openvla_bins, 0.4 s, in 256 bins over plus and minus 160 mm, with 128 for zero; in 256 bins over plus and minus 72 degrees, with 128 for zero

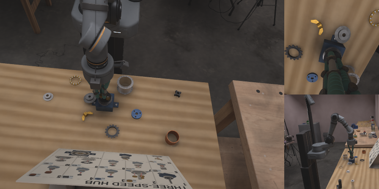R -161 -2 797, -12 51 85, -85 -50 18, 14. Base. Camera 795, 12 -51 -85

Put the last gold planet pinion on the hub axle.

127 133 136 128 128 128 21 128 128 128
